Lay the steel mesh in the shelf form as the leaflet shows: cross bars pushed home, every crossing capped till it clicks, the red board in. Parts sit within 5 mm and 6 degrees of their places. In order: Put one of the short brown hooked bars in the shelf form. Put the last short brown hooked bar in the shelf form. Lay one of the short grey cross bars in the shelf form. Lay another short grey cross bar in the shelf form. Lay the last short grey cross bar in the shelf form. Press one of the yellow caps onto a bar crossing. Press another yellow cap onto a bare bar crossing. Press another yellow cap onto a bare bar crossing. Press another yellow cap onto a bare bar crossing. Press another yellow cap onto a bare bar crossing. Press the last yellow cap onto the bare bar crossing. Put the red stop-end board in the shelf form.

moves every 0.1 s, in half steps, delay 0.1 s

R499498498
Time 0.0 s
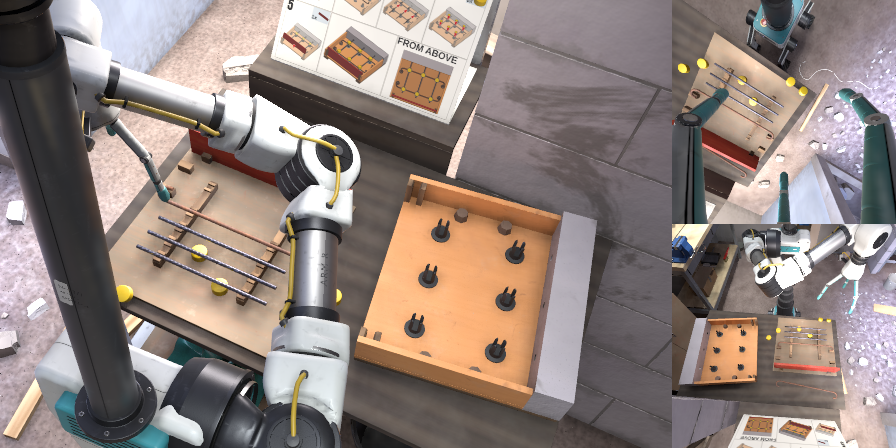C554 R421734441500600500407500538175t500404700i583548700m417548700e502700421

B501505500
B504518500
B507533500
B508544500
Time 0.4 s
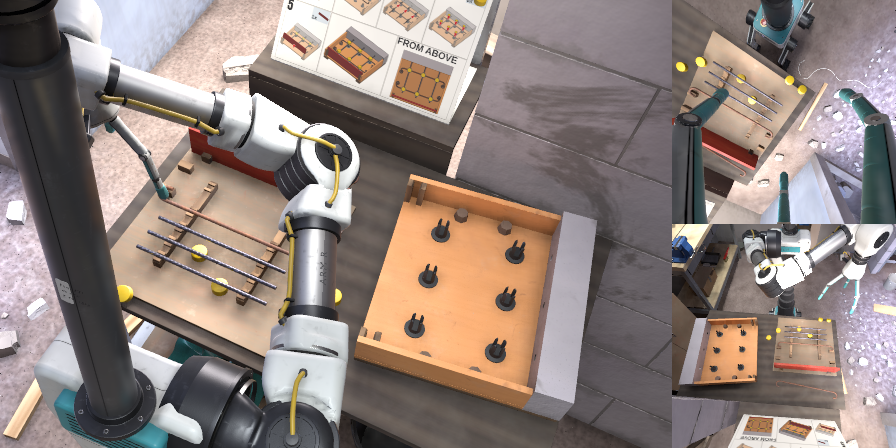C554 R418733445499600500407499538175t500404700i583548700m417548700e495700425

B509547500
B508541500
B506528500
hold
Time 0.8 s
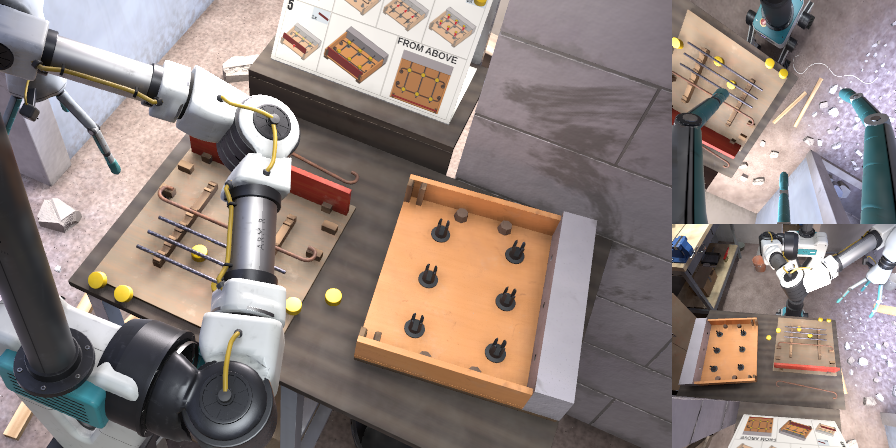C554 R397735456501600499407501538175t500404700i583548700m417548700e480700435

hold
hold
hold
hold
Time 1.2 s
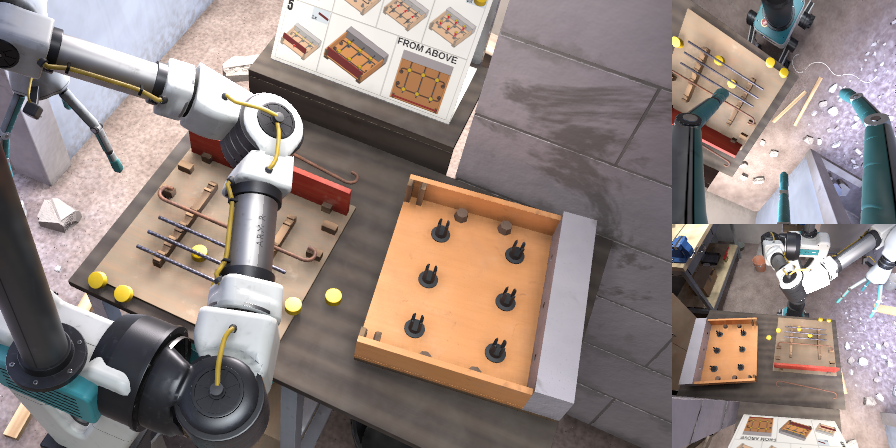C554 R403733455499600500407499538175t500404700i583548700m417548700e483700434

R485502502
hold
hold
hold
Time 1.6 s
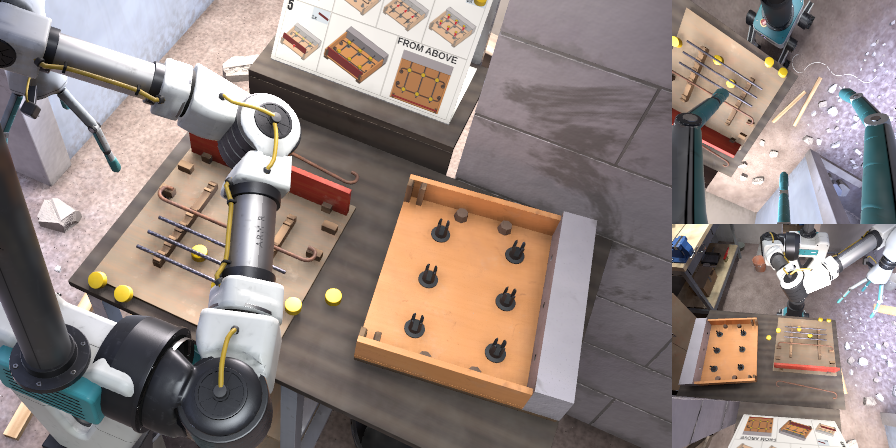C554 R400734455500600500407500538175t500404700i583548700m417548700e480700435

hold
hold
R519510500500514500500t500505500i495497500m505497500e528494497 B500500500
R540526504500530500500t500511500i491495500m509495500e558480491
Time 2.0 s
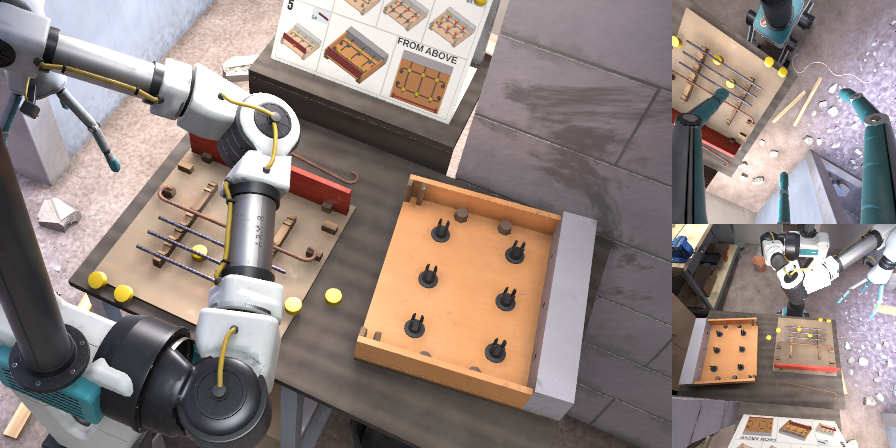C554 R401734455500600500408500539175t500405700i582547700m418547700e482700434

R572544507500552500500t500512500i490494500m510494500e595462480
R594558508500568500500t500511500i491495500m509495500e624448465
R609568511500578500500t500511500i490495500m510495500e631438453
R617572511500582500500t500511500i491495500m509495500e625462452
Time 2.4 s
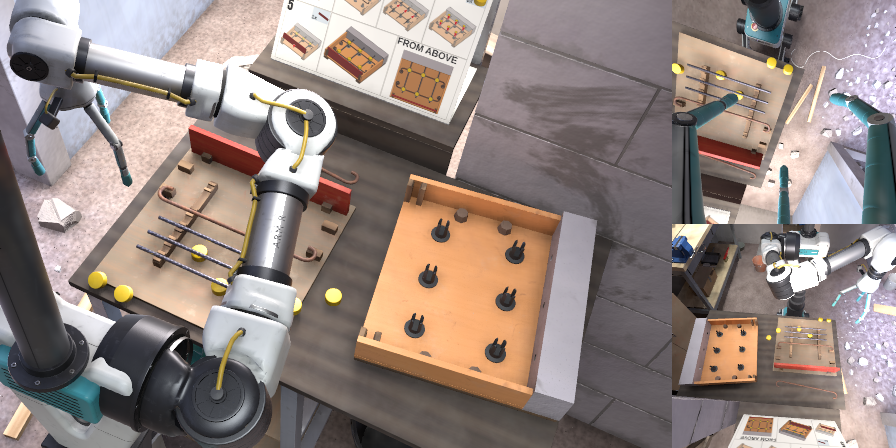C554 R415744457500600500427500569144t500422700i568539700m432539700e500692430

R617572511500584500500t500511500i491494500m509494500e614494456
R615572512498584501500t500511500i491494500m509494500e604518460
R612572511500584500500t500511500i490494500m510494500
R612574511500584500500t500511500i490495500m510495500
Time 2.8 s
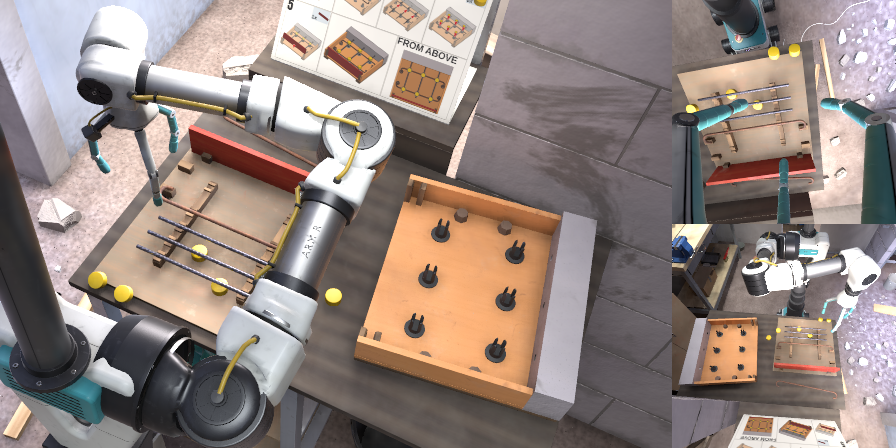C554 R435756460500600500469500595114t500437700i556532700m444532700e518692422

R612574511500584500500t500511500i490495500m510495500
R611576512500582500500t500511500i490494500m510494500
R601580511500574500500t500512500i490494500m510494500
R588586510499566498500t500512500i490494500m510494500e563560464
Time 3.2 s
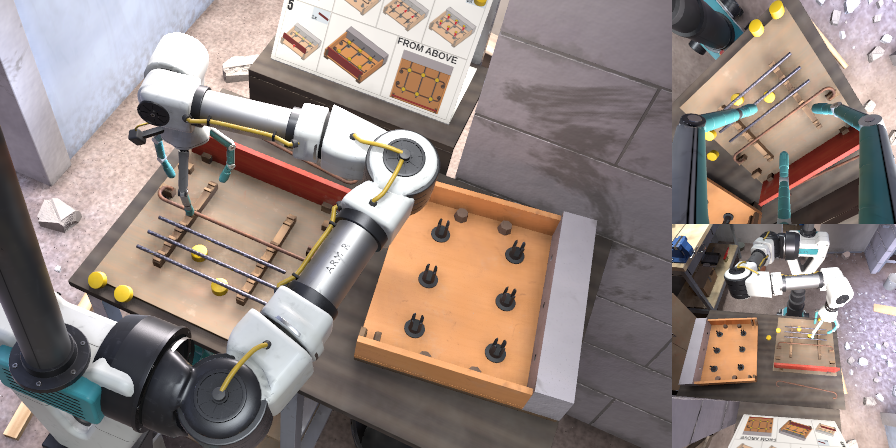C554 R454770462499600500517500599084t500452700i543525700m457524700e533699415

R568594508499552498500t500512500i490494500m510494500
R548596506501538497500t500512500i489494500m511494500
R527584502502522499500t500512500i489494500m511494500
R512564500502510499500t500513500i489494500m511494500
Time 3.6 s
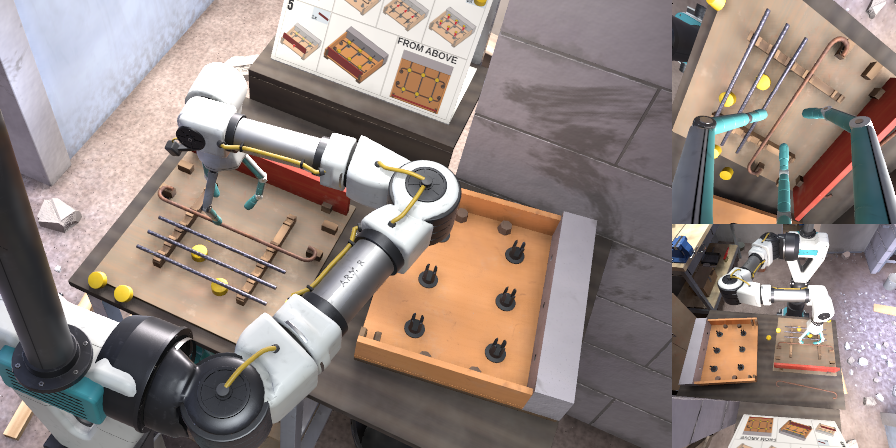C554 R464785464500600499542501591053t500469700i529517700m471517700e539709411

R503540498t500506500i489494500m511494500
Rt500506500i495497500m505497500
Rt500502499i499499499m501499499
Rt500508498i493496498m507496498
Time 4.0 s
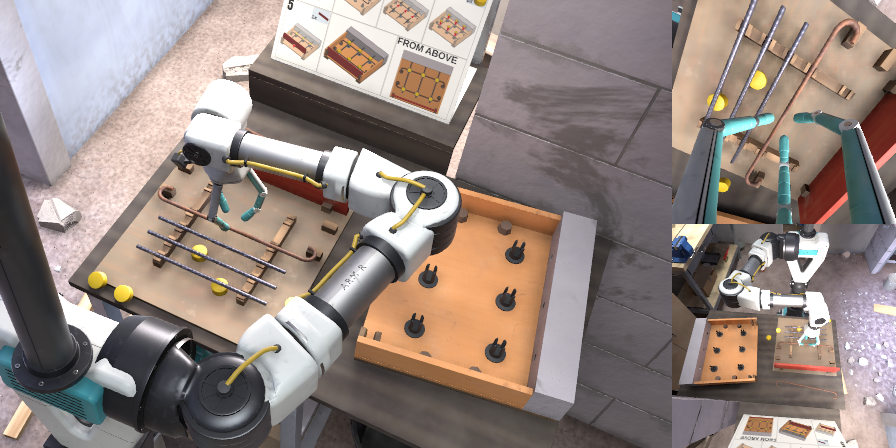C554 R465791464500600500543500590033t500478700i520512700m480512700e540712411

Rt500501500i498499500m502499500
Rt500504499i494497498m506497498
Rt500497501i502501501m498501501
hold
R496496500
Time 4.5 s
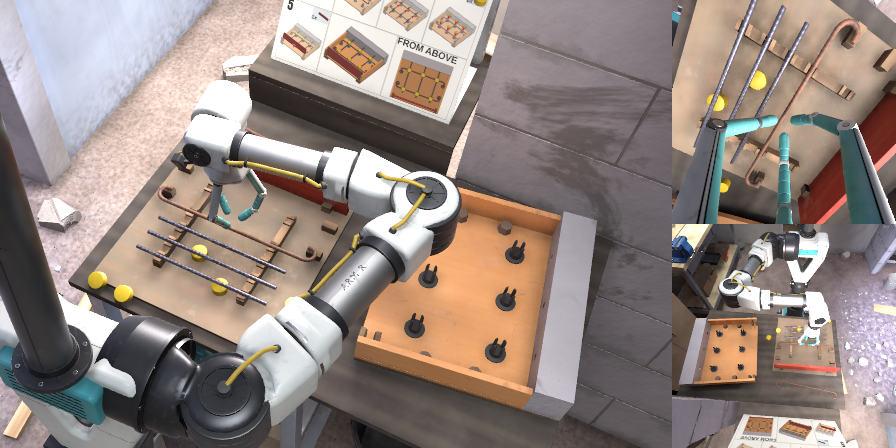C554 R465791464500600500543500590025t500481699i516510699m484510699e540712411

hold
hold
hold
hold
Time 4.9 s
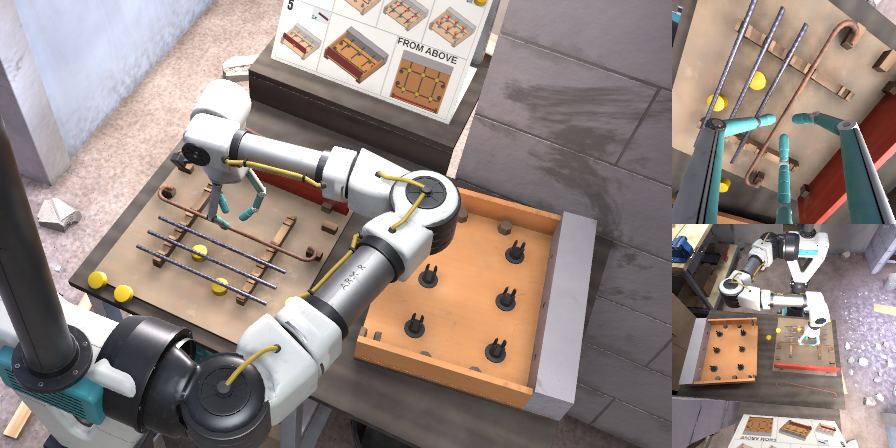C554 R465790464500600500543500590029t500479700i518510700m482510700e540712411

R497508499
R497520499
R499536498
R499542498
R499540498500502500500
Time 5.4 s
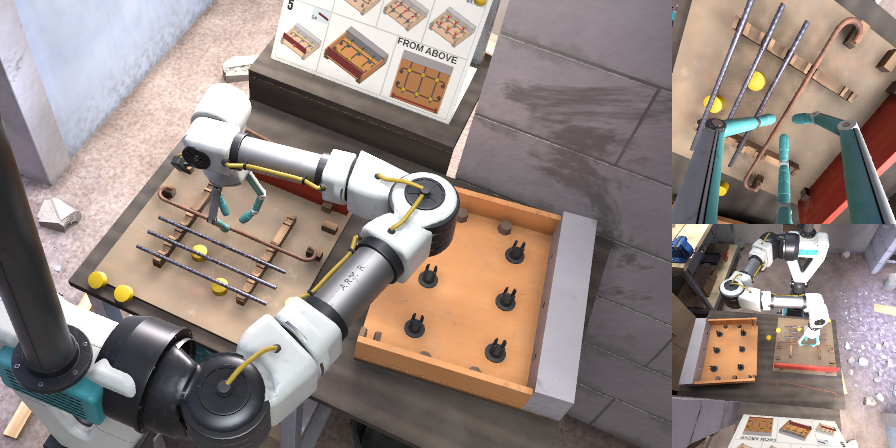C554 R465795464500600500543500590029t500479700i518510700m482510700e539715412

R497530499
R497518499
hold
hold
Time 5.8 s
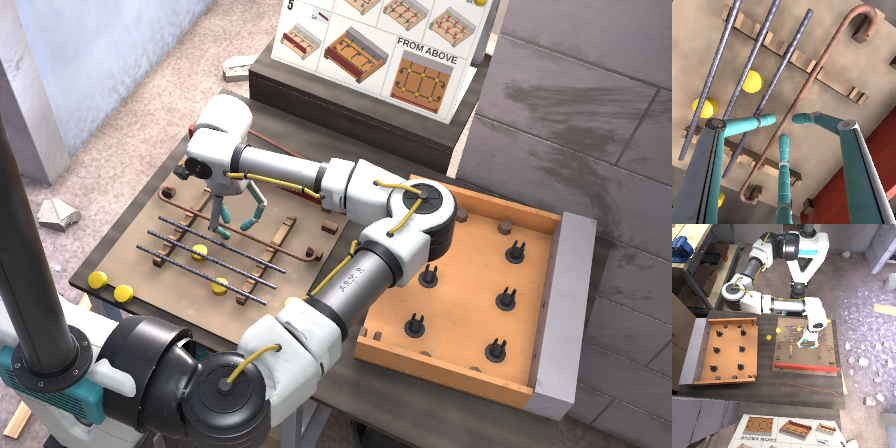C554 R465800464500600500544500590029t500479700i518510700m482510700e539717412

hold
Rt500503500i498498500m502499500
Rt500505500i496497500m504497500
Rt500505500i496498500m504497500
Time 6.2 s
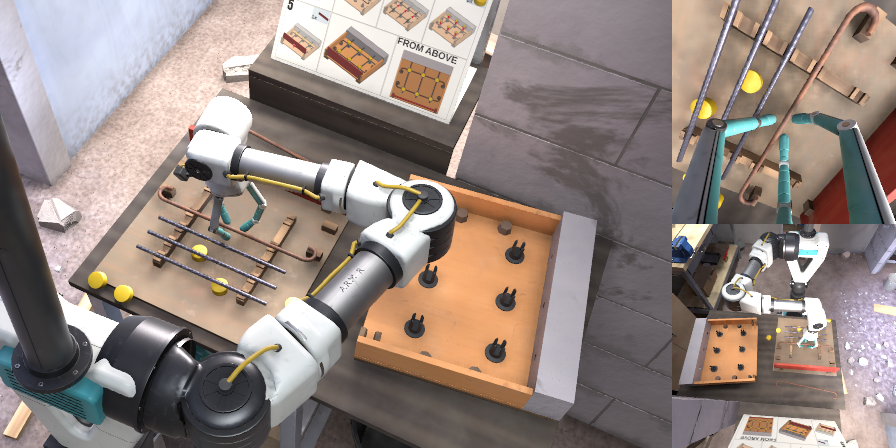C554 R465800464500600500544500590024t500482700i516509700m484509700e539717412

Rt500505500i495498500m504497500
Rt500505500i495498500m505498500
Rt500505500i496497500m505498500
Rt500505500i496497500m505498500
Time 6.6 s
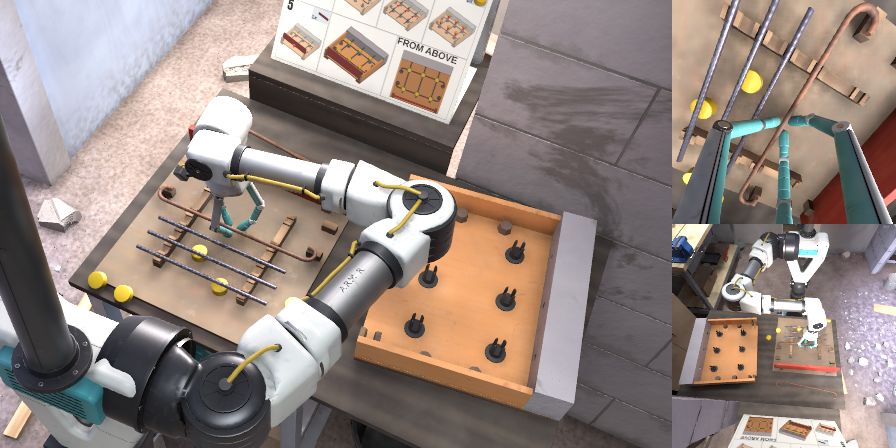C554 R465800464500600500544500590011t500488700i510506700m490506700e539717412

Rt500501500i496497500m504497500
Ri495497500m505496500
Rt500500499i495496499m505496499
Rt500502499i498498499m502498499
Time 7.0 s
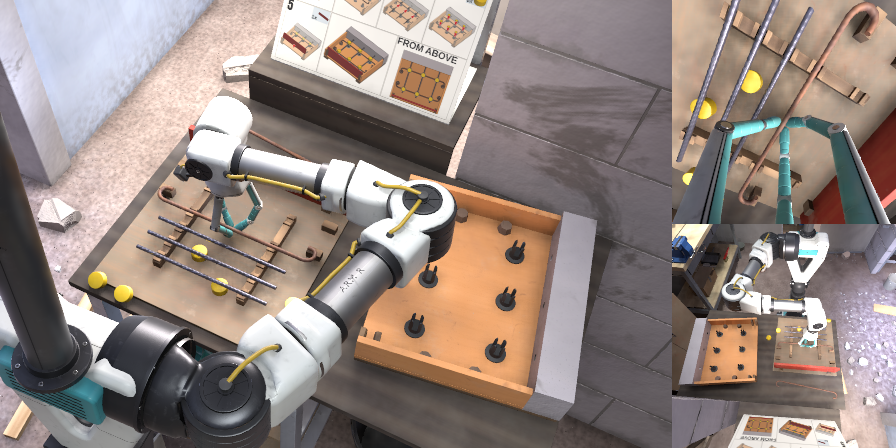C554 R465800464500600500544500590005t500488700i506504700m494504700e539717412

Rt500507498i494496497m506496497
Rt500508497i493495496m507495496
Rt500508498
hold
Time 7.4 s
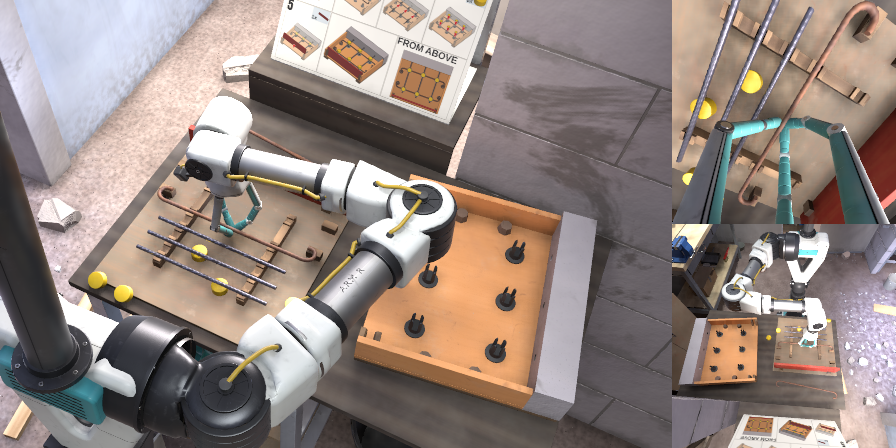C554 R465800464500600500544500590002t500490699i505503699m495504699e539718412

R497486499
R497466499t500506498
R497436499e502462496
R497408499e501446497
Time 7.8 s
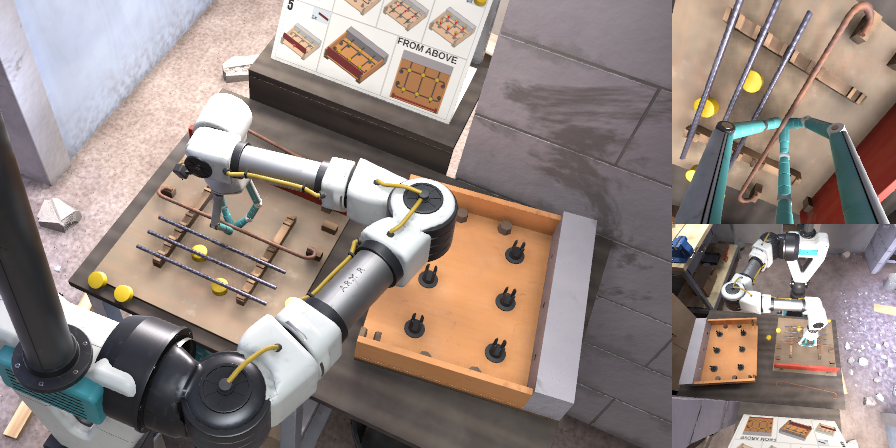C554 R465796464500600500544500590000t500491699i505503699m495503699e540715411

R503384498500498500500i494497498e504434491
R510376494499494498500m506497498
R535384488500486496500
R566406478499474494500
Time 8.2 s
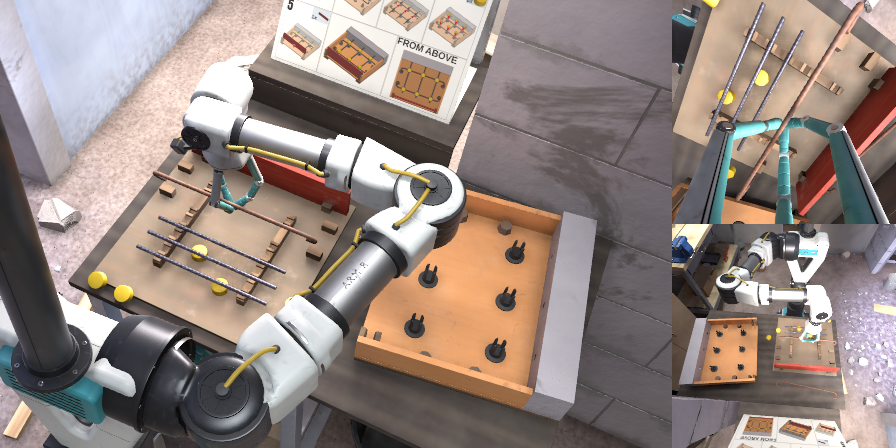C554 R467776463501600500540500591000t500492699i505502699m495502699e541704409

R602434471498460492500
R628462464495450491500
R642482460494446490500e569504414
R647492460494444490500e568510407
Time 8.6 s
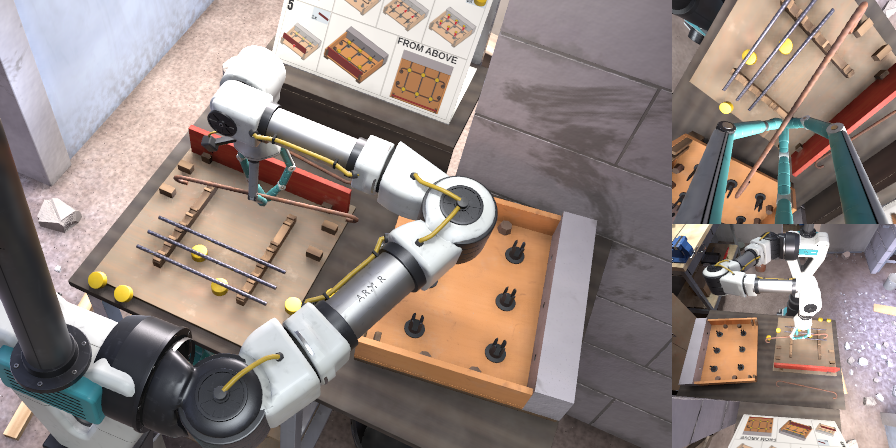C554 R487768458505600499515500599000t500492699i505502699m495502699e551701397

R648496459494442490500e563512403
R647496457491442489500e555512406
R647498457491442489500e550514404
R647498457488442488500e545516405
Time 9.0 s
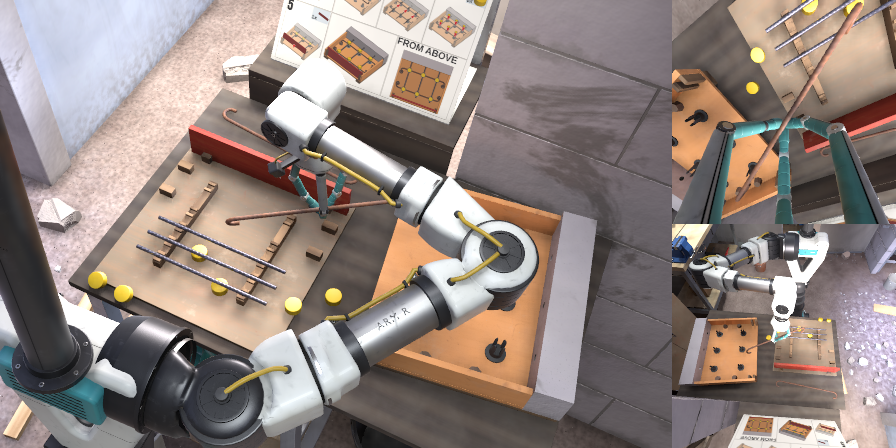C554 R514768451511599498482504598000t500492699i505503699m495503699e562703380

R648498459489442490500e537512407
R648496459488442488500
R648496459488442488500
R647496457487442489500
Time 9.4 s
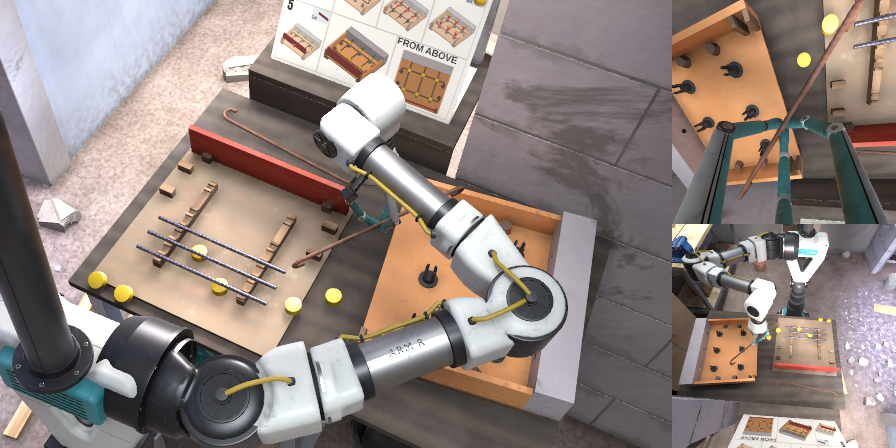C554 R540768445517598497450512586000t500492699i505502699m496503699e568705365

R647498457485442490500
R647496457485442490500
R647496457485444490500e511508433
R650496458485444490500
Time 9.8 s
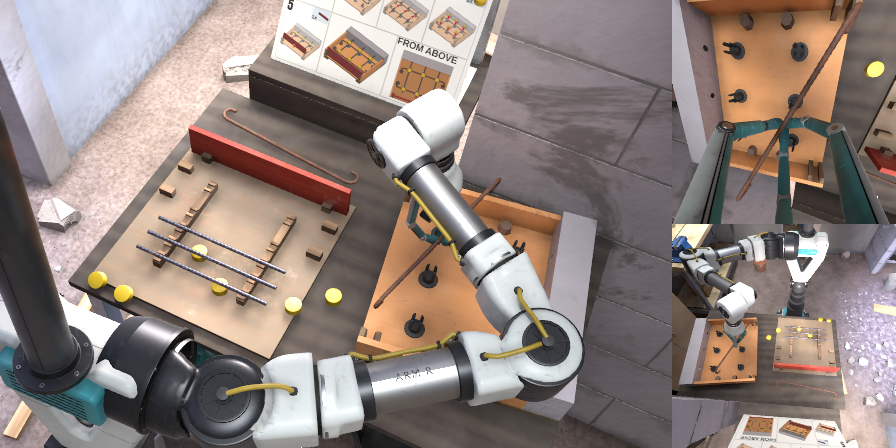C554 R566768438523597495425521563000t500492699i505503699m496503699e571708352

R642504460483446492500
R632516462483450492500
R603528470486460492500
R567536480491472494500
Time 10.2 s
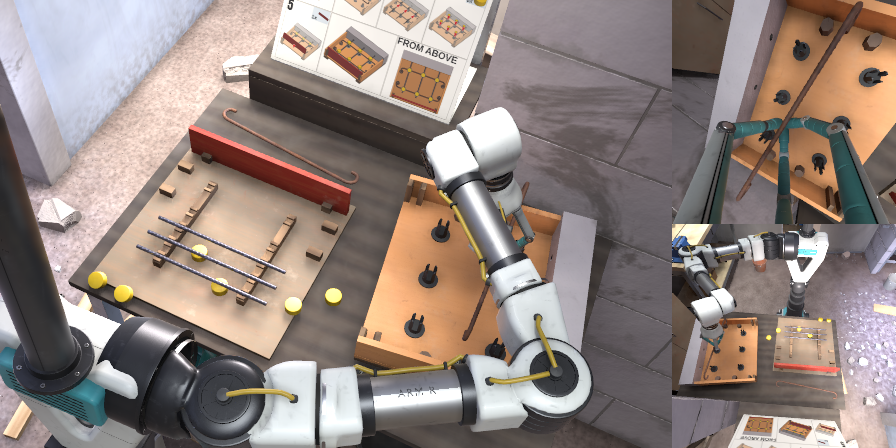C554 R590771432528596494412528537000t500492699i505503699m496503699e571710344

R535534488
hold
R501506497
hold
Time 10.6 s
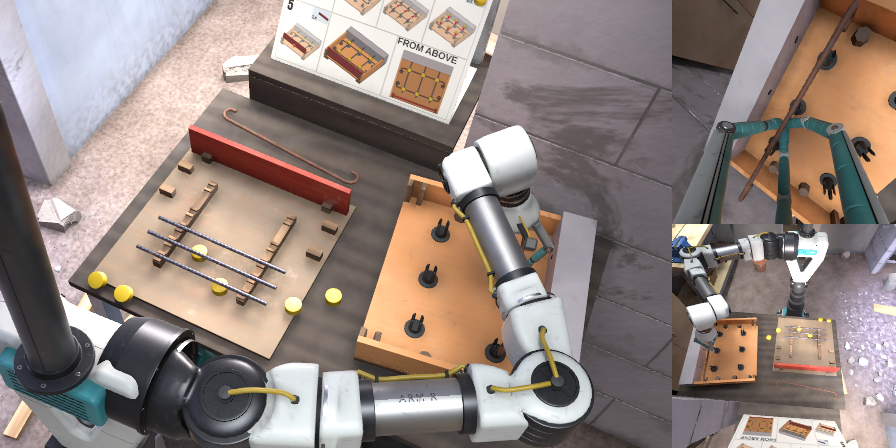C554 R595776430530595494410531531000t500492699i505503699m496503699e572712343

hold
R499496498507498508500
R502498496514496519500
R508500493524496535500
